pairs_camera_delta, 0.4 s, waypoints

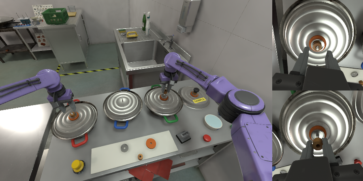R 187 -3 742, 0 72 70, 100 -7 7, 25. L -364 100 635, 0 72 69, 98 -14 14, 42. Base. Camera 683, 0 -72 -70

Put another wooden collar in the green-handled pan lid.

R: position x=+1 y=+5 z=+7 grip=-24 | L: position x=+76 y=+22 z=-7 rotation rx=+0.1 ry=+0.0 rz=+0.0 grip=+3 | base forward=+0 left=+0 turn_left=+0.0
